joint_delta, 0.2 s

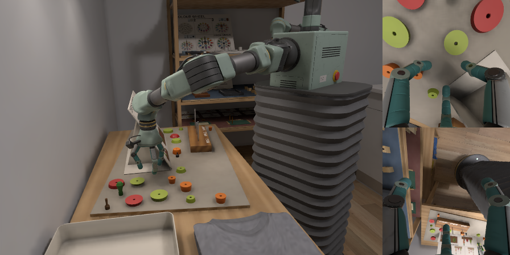R joints 110 59 -87 131 -111 121 82, 349 -260 1137, 0 0 -100, -64 77 0, 142, tips 0 -82 147, 71 41 147, -71 41 147. L joints 106 100 -130 95 -117 78 19, 261 623 869, 0 0 -100, 73 69 0, 66, tips 0 41 146, 35 -21 147, -35 -21 147. Torso joints 427. Base. Camera -546 1075 1306, 74 -60 -30, -63 -77 -3

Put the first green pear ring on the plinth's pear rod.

L466501549494501518426501t500499500i500500500m500500500 B500500500
